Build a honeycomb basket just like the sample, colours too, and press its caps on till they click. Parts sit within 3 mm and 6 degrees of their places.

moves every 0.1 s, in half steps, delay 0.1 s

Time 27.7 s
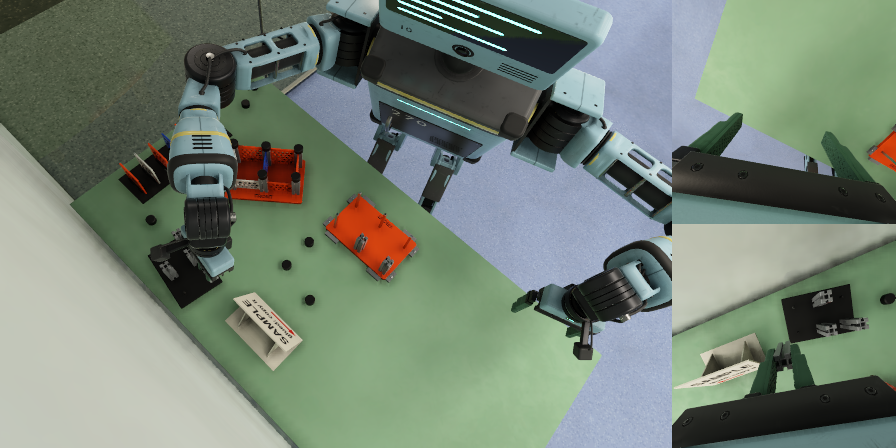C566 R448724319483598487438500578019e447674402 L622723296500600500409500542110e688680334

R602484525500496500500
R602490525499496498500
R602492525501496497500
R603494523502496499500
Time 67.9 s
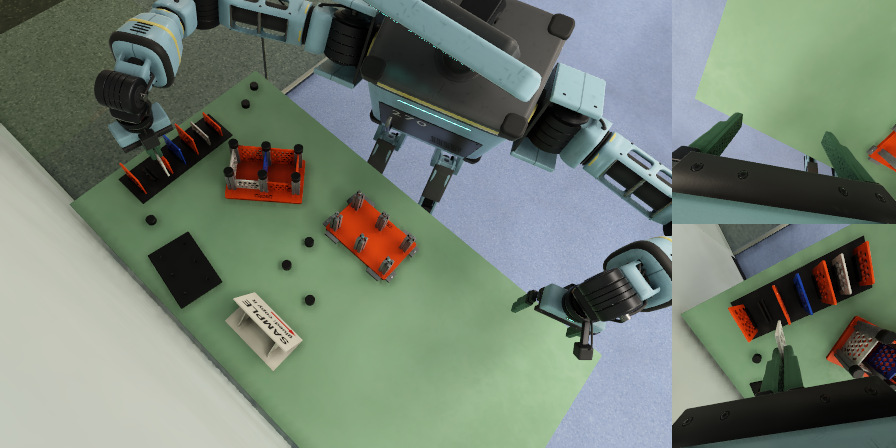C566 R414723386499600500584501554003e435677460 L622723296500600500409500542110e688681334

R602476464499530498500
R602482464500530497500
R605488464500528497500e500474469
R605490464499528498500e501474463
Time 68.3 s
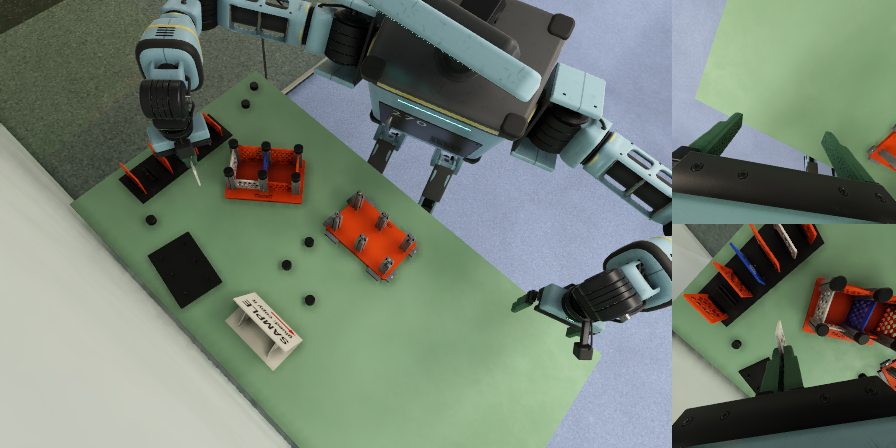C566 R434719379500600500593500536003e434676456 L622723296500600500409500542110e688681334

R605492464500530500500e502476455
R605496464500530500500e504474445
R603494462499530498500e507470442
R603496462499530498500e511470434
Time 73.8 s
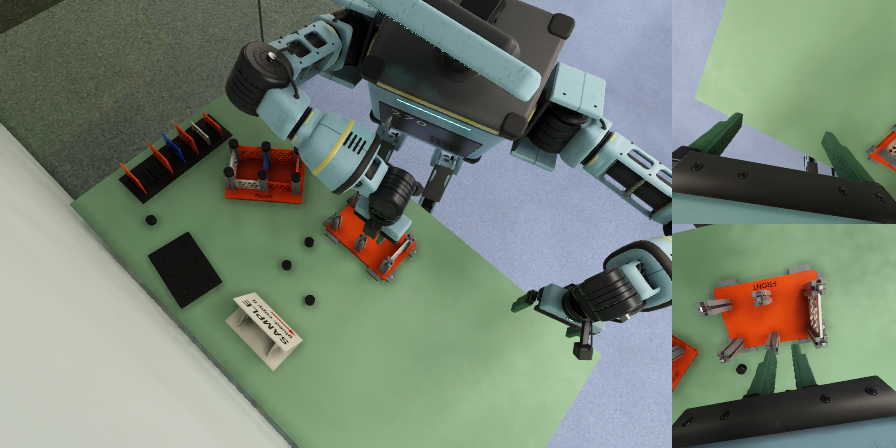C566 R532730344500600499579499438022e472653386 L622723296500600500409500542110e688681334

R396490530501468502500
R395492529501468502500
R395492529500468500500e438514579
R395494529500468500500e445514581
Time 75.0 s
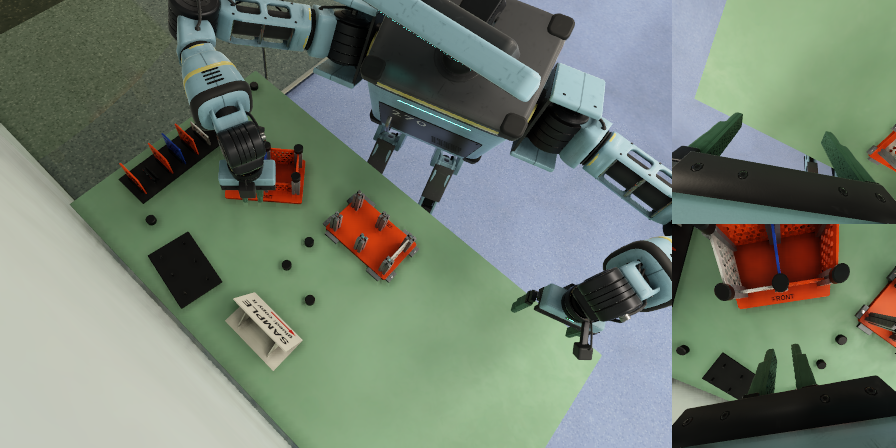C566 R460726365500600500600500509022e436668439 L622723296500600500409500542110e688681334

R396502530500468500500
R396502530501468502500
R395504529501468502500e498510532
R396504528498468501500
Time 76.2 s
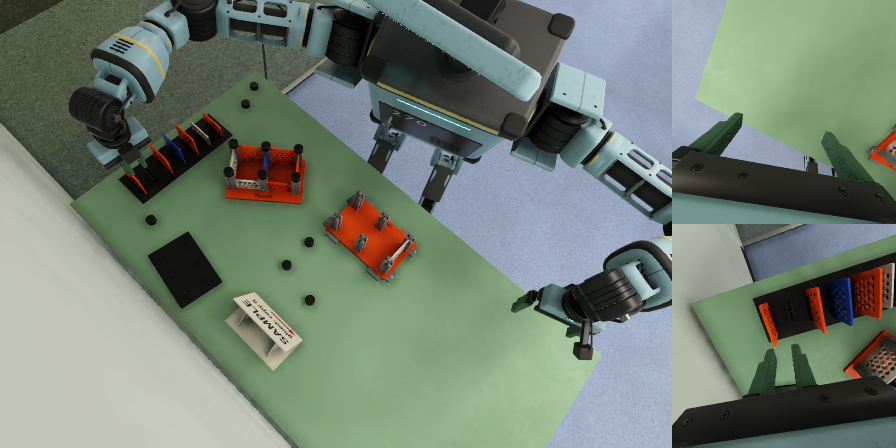C566 R392733384501600500570499572022e434676448 L622723296500600500409500542110e688681334

R480518504
R494506499500498500500
hold
hold
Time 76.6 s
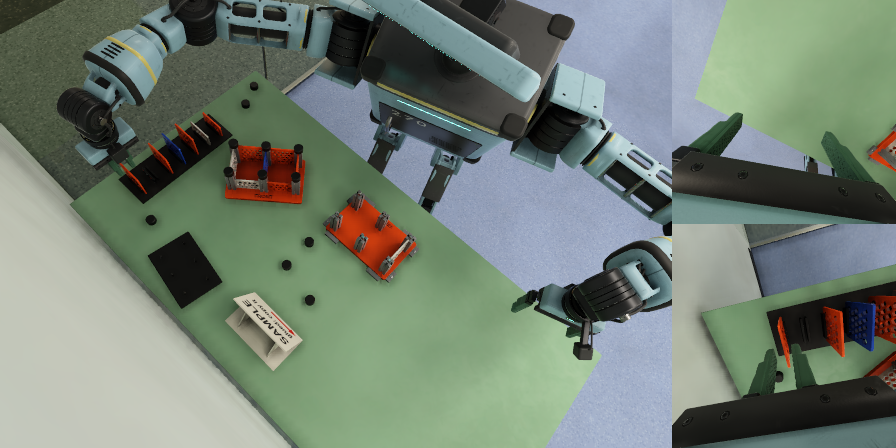C566 R388736385500600500568500573022e434677447 L622723296500600500409500542110e688681334

hold
hold
R500502500
hold
R500500500
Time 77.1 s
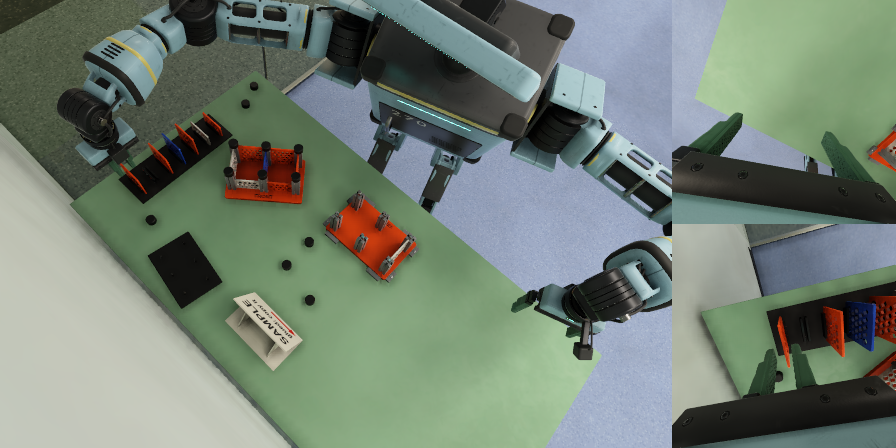C566 R388736385500600500568500574022e434677447 L622723296500600500409500542110e688681334

hold
R500502500
R502518499
R503534500
R500540500
R498536501
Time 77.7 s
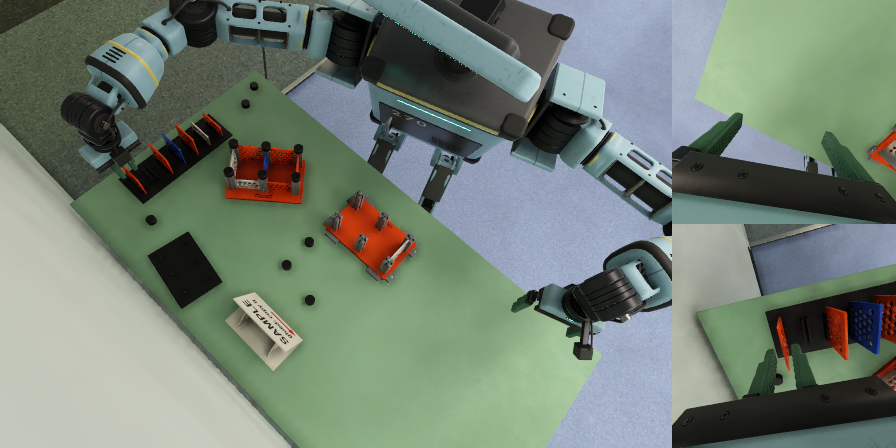C566 R389741385500600500568500574022e433679446 L622723296500600500409500542110e688681334

R500520500
hold
R500500500
hold
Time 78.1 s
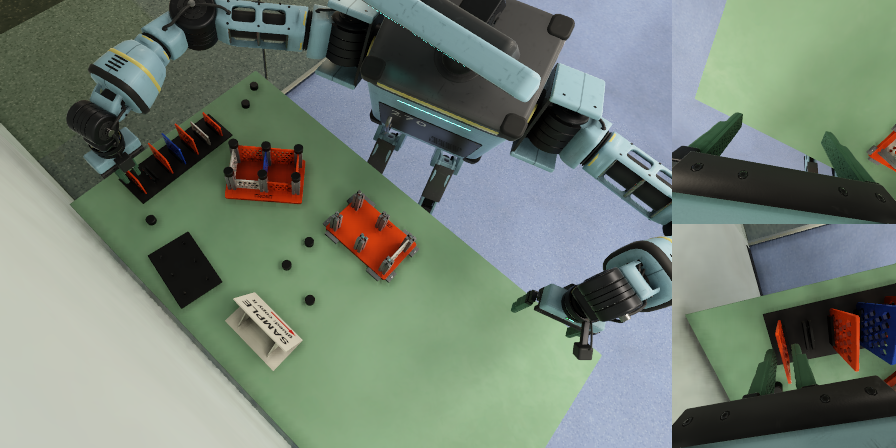C566 R388745385500600500568500574022e433680446 L622723296500600500409500542110e688681334

R500500500500502500478
hold
hold
hold
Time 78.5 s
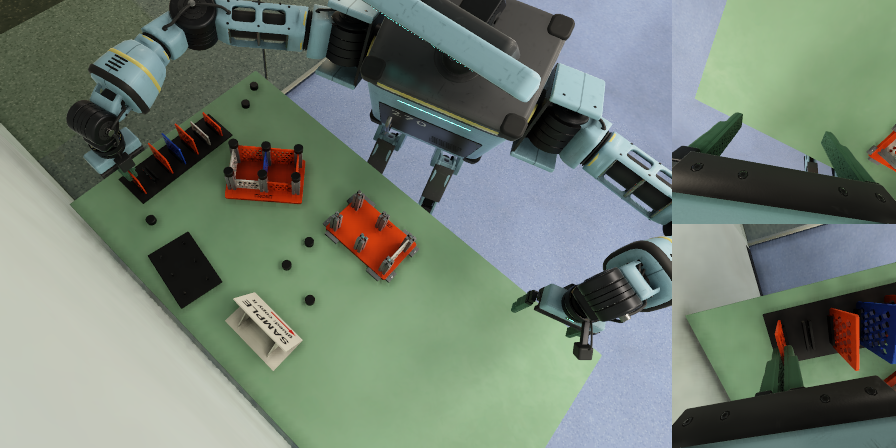C566 R388745385500600500568500573003e433680446 L622723296500600500409500542110e688681334

R500496500
R500478500
R504454499
R522432492
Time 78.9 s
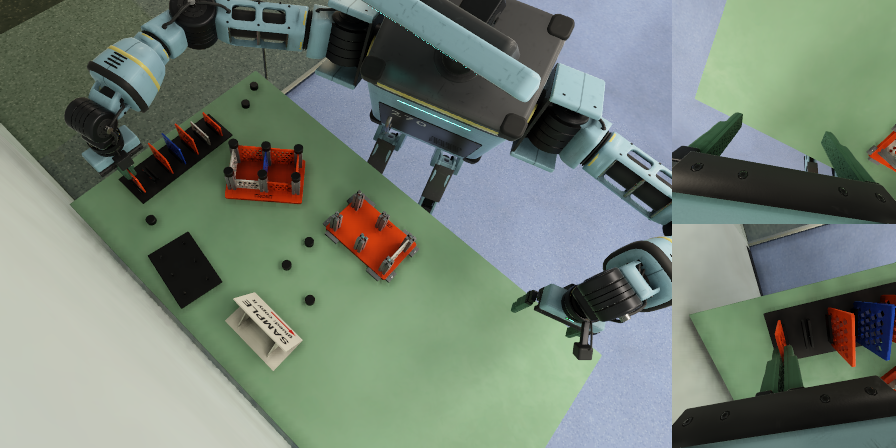C566 R388742385500600500568500573003e433679447 L622723296500600500409500542110e688681334

R543422486
R569432477
R590450471e504480515
R598466469e503484510
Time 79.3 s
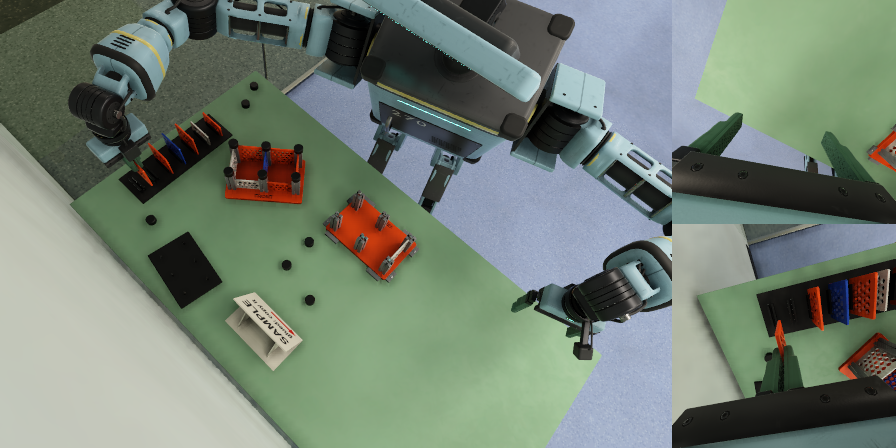C566 R403725380499600500568501573003e434674451 L622723296500600500409500542110e688681334

R603476468e503488503
R604484467e502488493
R604488467e503484487
R606490466
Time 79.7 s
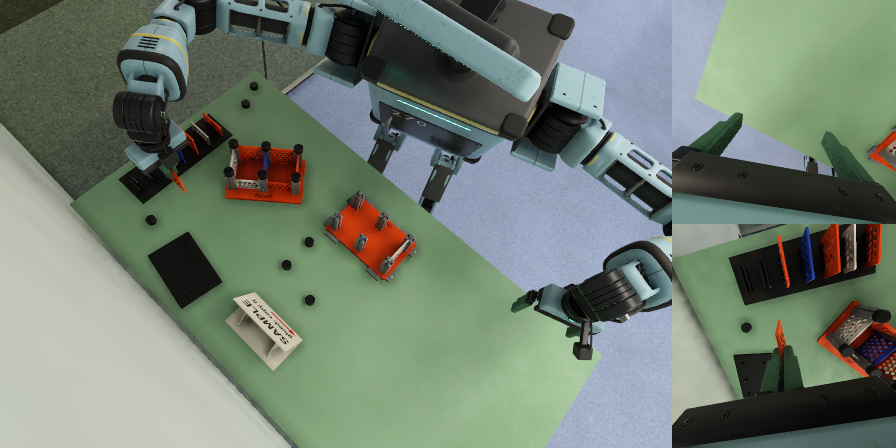C566 R426721373499600500568500573003e435671449 L622723296500600500409500542110e688681334

R607492467499500498500
R607496467
R604496467
R604498467e511472450
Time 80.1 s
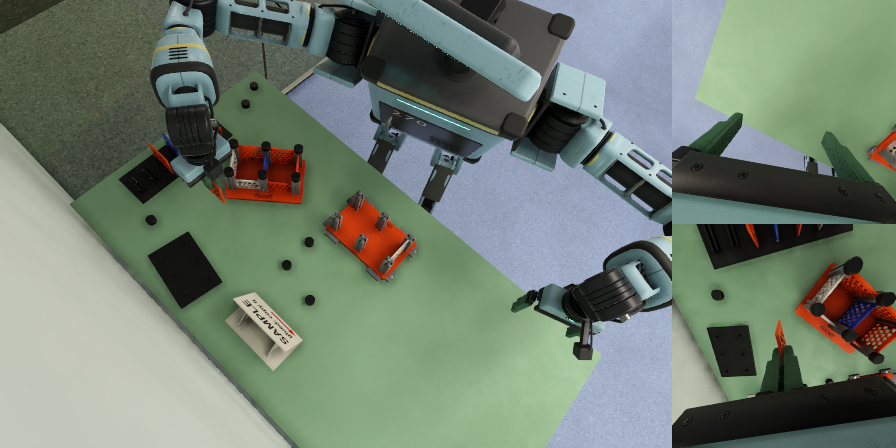C566 R449720366499600500568501573003e435668441 L622723296500600500409500542110e688681334

R606498466
R607498467
R606502468
R604502467e526474430
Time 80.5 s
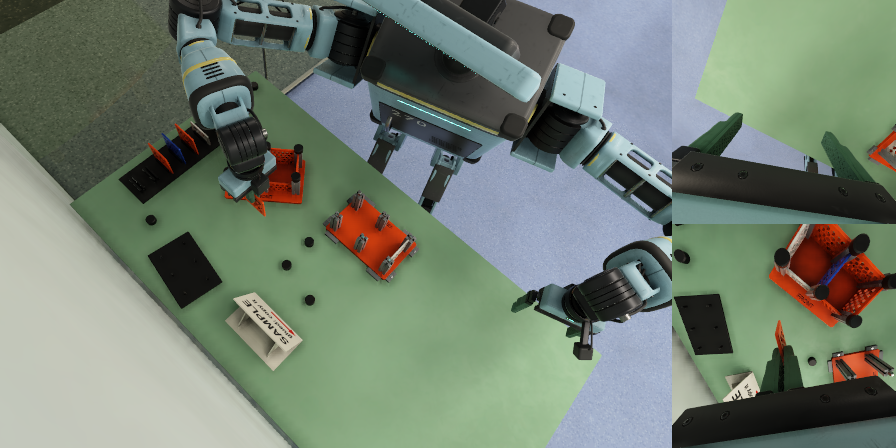C566 R472720359499600500568501573003e439662428 L622723296500600500409500542110e688681334

R604500467e533470427
R604500467e539474424
R606502468e544480423
R604502467e549480424
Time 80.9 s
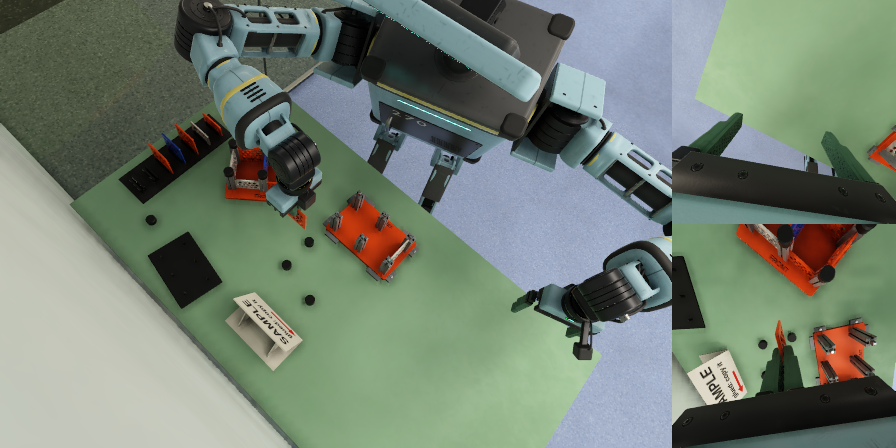C566 R493720352499600500568500573003e445658415 L622723296500600500409500542110e688681334

R604502467
R604502467
R604504467
R604506467
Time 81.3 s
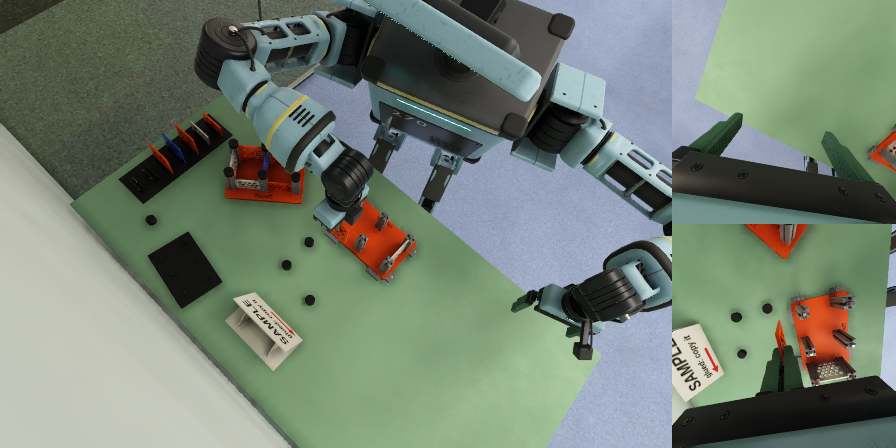C566 R516720345499600500568500573003e458654398 L622723296500600500409500542110e688681334

R598506469497502500500e575492440
R579508477e564490456
R554508484e544500469
R526506491
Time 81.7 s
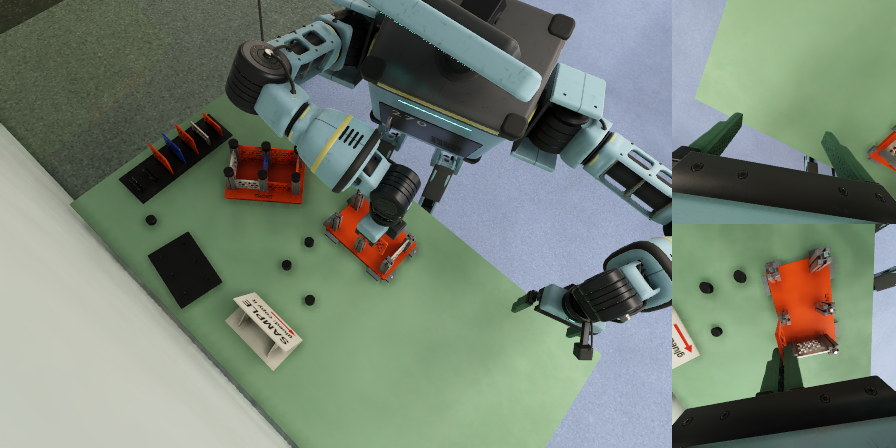C566 R535722339499600499569501572003e473653384 L622723296500600500409500542110e688681334

hold
hold
hold
R500502500
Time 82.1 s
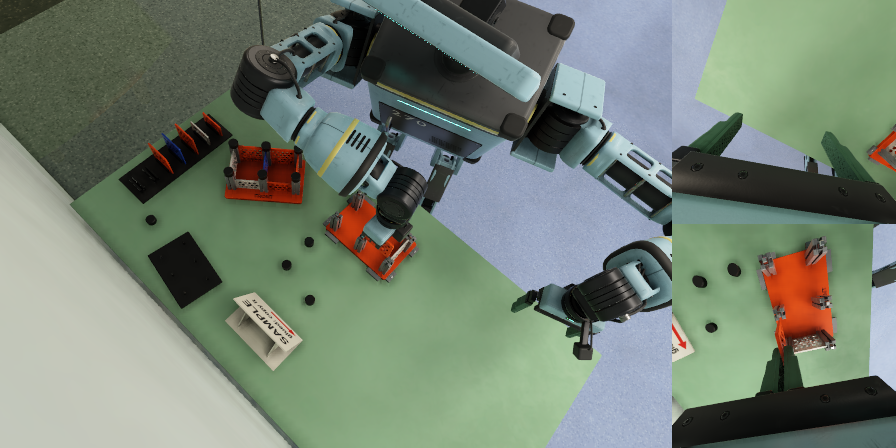C566 R537722338499600499569501572003e476653382 L622723296500600500409500542110e688681334

hold
hold
hold
R500512500503498500500
R501524502
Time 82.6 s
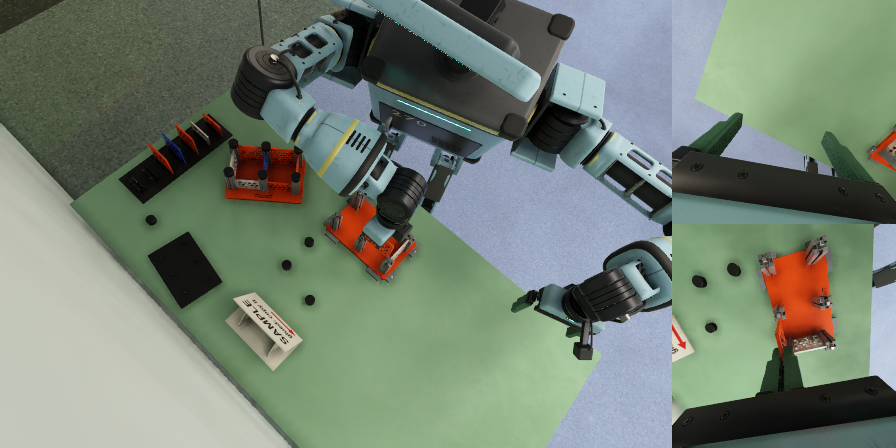C566 R537723338499600499569501572003e476653382 L622723296500600500409500542110e688681334

R500524500
R500518500
R501526502
R501542502
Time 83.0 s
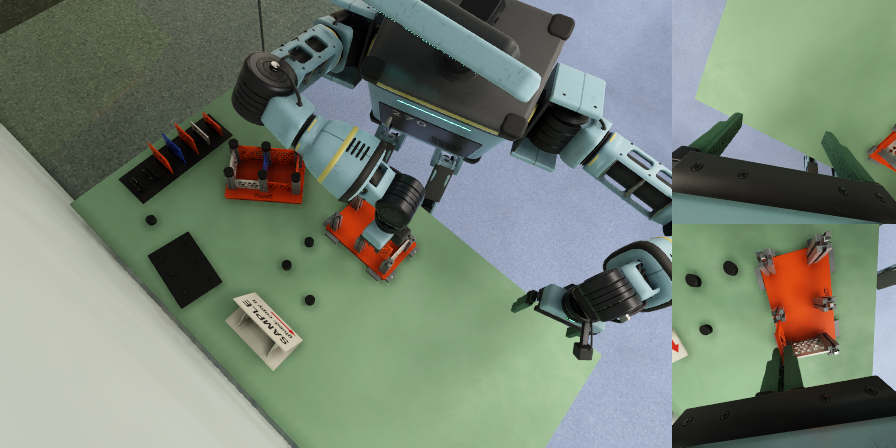C566 R537728338499600500568500573003e476657381 L622723296500600500409500542110e688681334

R500556500
R500560500
R501554502
R501544502e505518491
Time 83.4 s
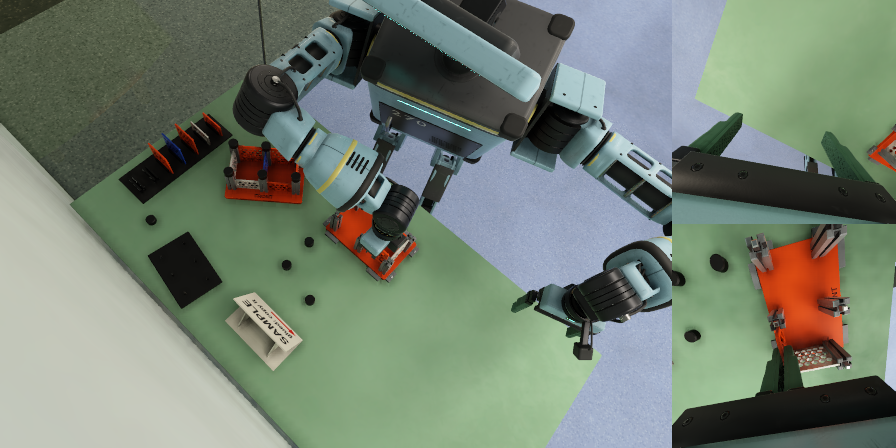C566 R537739338499600500568500573003e476662379 L622723296500600500409500542110e688681334

R500524500e505504496
hold
hold
hold
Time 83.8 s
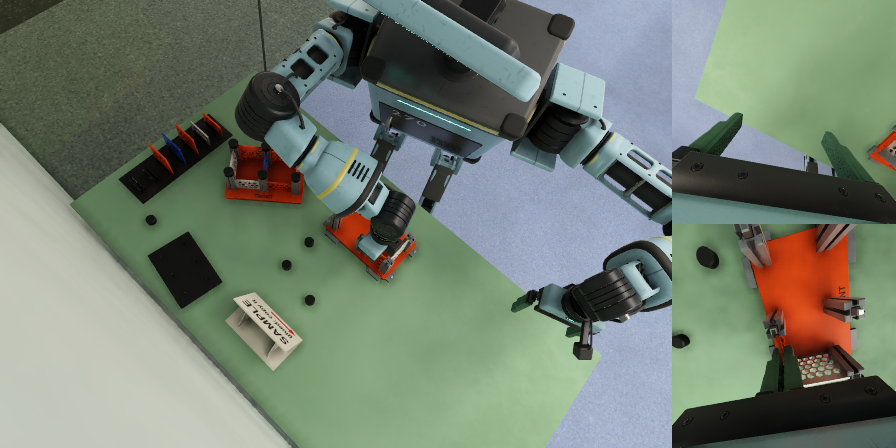C566 R537744338499600500568501573003e477664377 L622723296500600500409500542110e688681334

R500504500500500500519
hold
hold
hold
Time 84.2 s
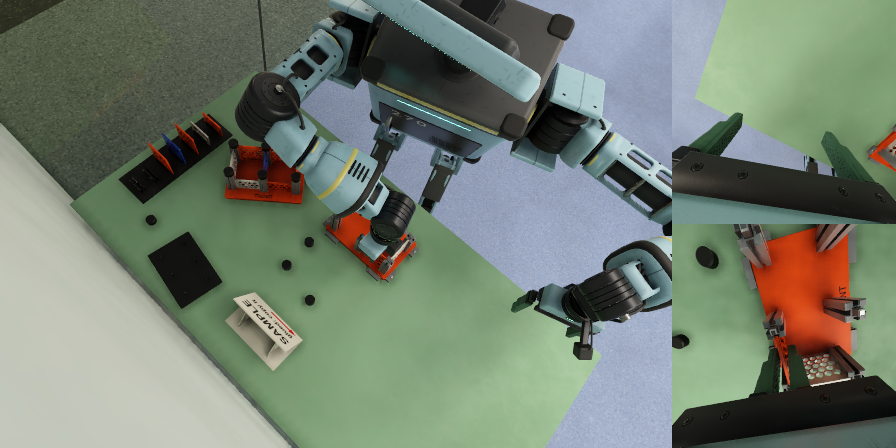C566 R537745338499600500568501573022e477664377 L622723296500600500409500542110e688681334

R500496500
R500484500
R499466498
R499446498
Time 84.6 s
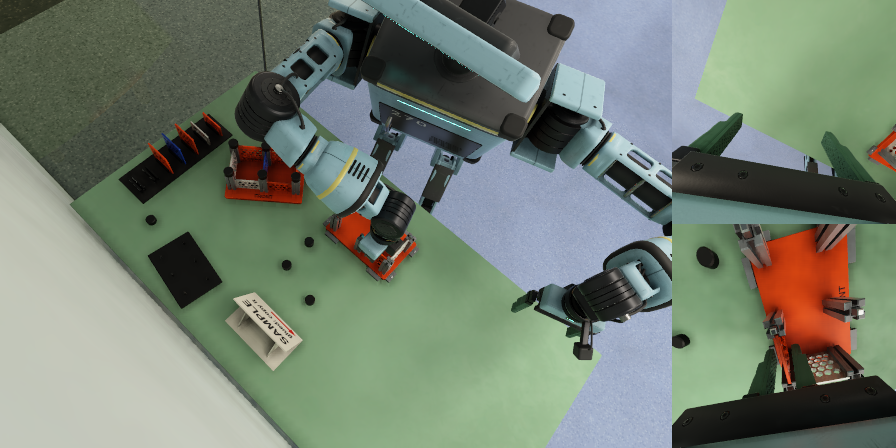C566 R537742338499600500568501573022e477662378 L622723296500600500409500542110e688681334

R499434498
R500444500
R500462500
R500482500
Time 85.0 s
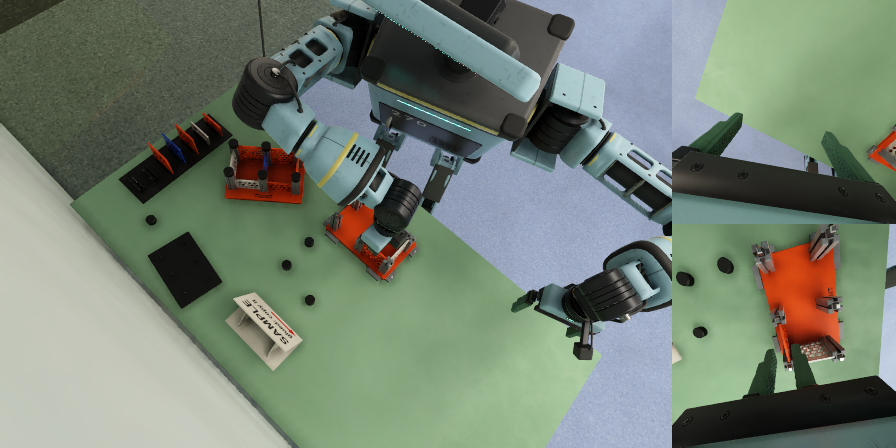C566 R537730338499600500568501573022e476657381 L622723296500600500409500542110e688681334

hold
hold
hold
R500500500 B500500499
B499504491
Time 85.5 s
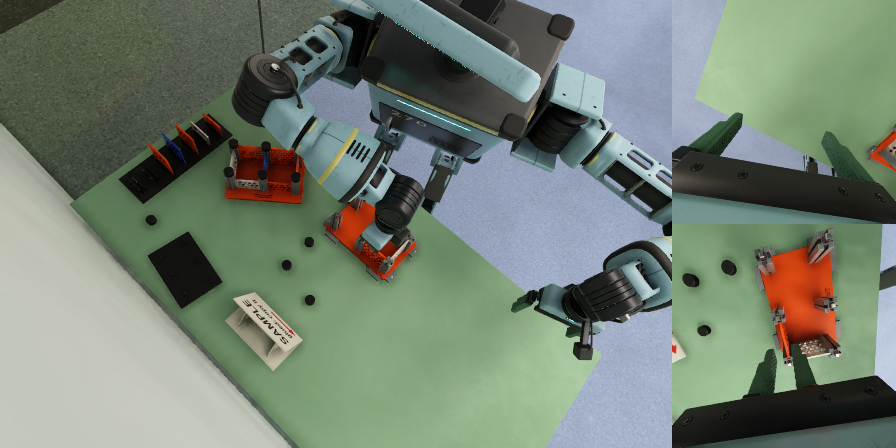C566 R537729338499600500568501573022e476657381 L622723296500600500409500542110e688681333

B499512476
B499520460
B499526448
B498530442
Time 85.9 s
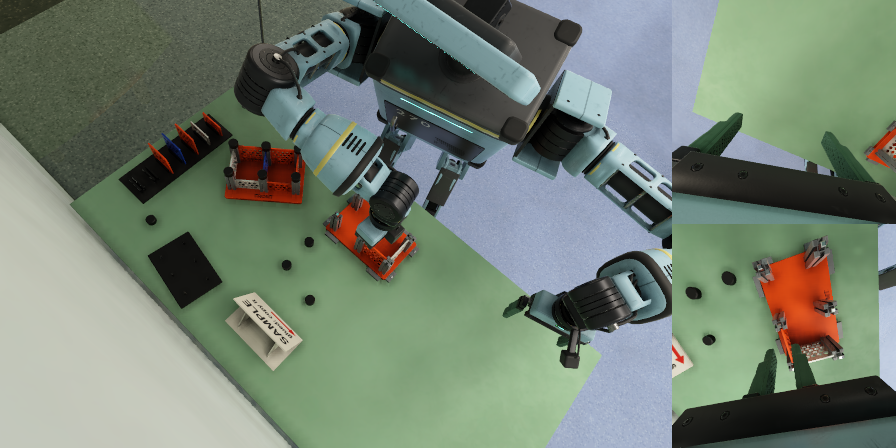C566 R534729340499600500575501567022e477657386 L615723291500600500413500550110e685681325

B498530440
B499528444
B499523454
B499516468
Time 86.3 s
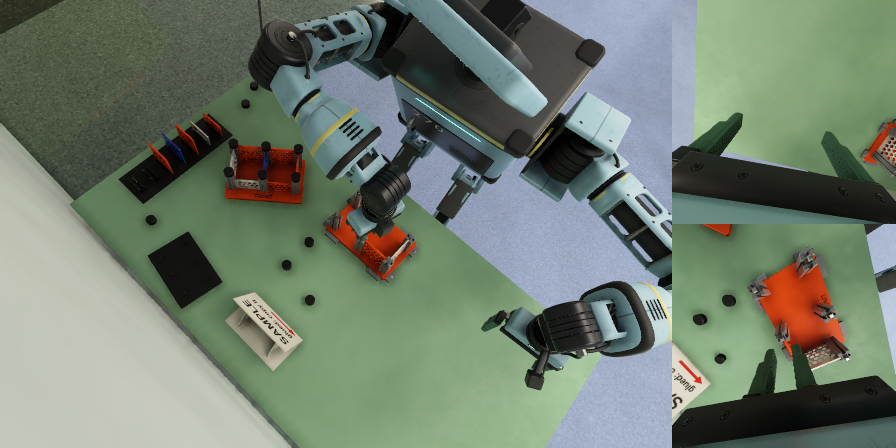C566 R530729345499600500586501551022e483657403 L600723281500600500424500565110e673681299

B499507484
hold
hold
hold
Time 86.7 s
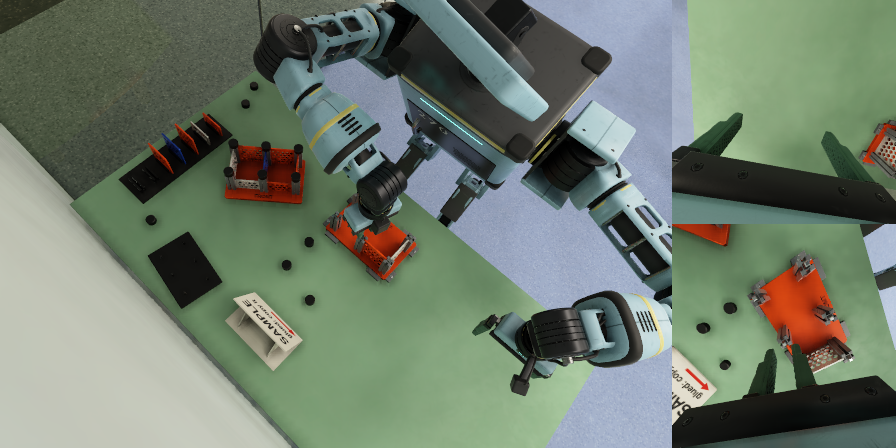C566 R529729346499600500587501549022e484657405 L597723280500600500426500567110e671681296

hold
hold
hold
hold
R481498511500498500500
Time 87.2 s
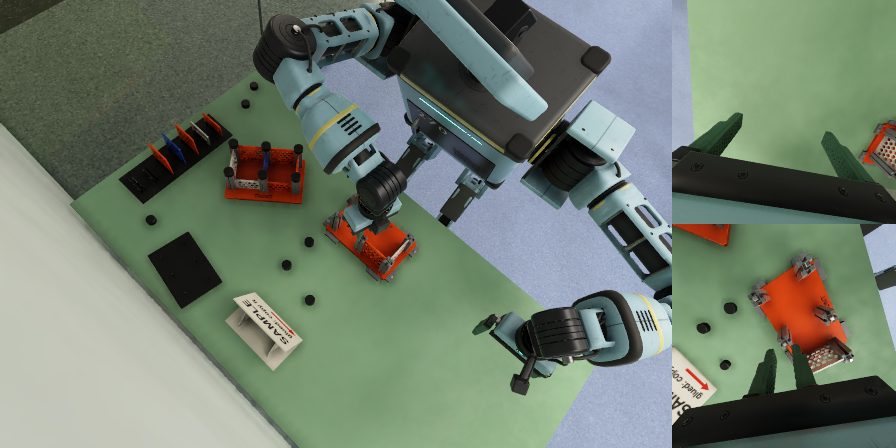C566 R529729346499600500587501549022e484657405 L597723280500600500426500567110e671681296

R457498522
R432498534500496500500
R416498543500494500500
R409498548500492500500
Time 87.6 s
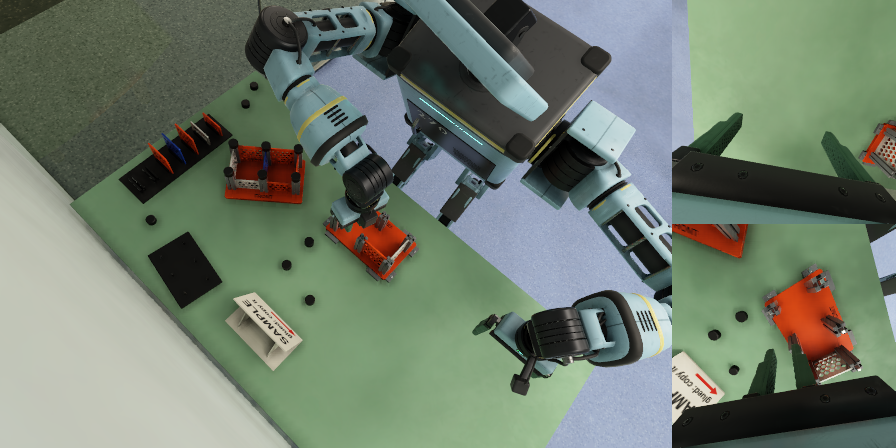C566 R521728350499600500586501551022e478657412 L597723280500600500426500567110e671681296

R409500548500492500500e458506578
R409500548500494500500e466504578
R409500548500494500500
R409500548502492501500
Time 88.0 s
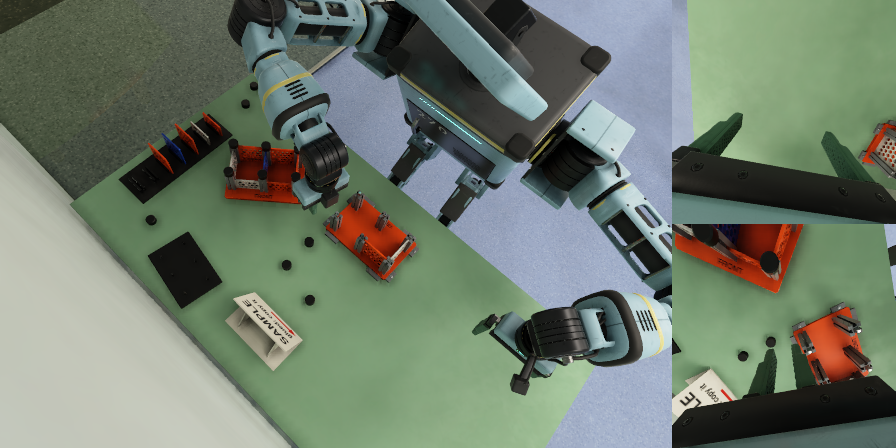C566 R498728362500600499583501556022e467660434 L597723280500600500426500567110e671681296

R406500548502492501500
R406500548500494500500
R409500548500494500500e488514566
R409500548500494500500e492512559
